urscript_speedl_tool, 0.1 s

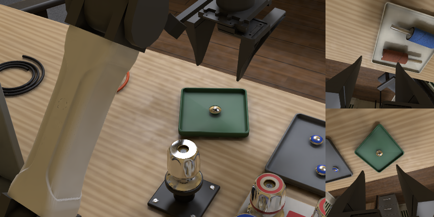R 67 501 668, 2 100 1, -80 1 60, 70. L -458 483 960, 2 100 -3, -89 3 46, 75. Camera 594, -3 66 75, 100 4 0

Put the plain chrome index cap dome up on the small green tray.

speedl(in_tool([0.006, 0.000, -0.001, 0.00, 0.00, 0.00]), a=5) # right
rq_move(18) # right
speedl(in_tool([0.000, 0.000, 0.000, 0.00, 0.00, 0.00]), a=5) # left
rq_move(0) # left
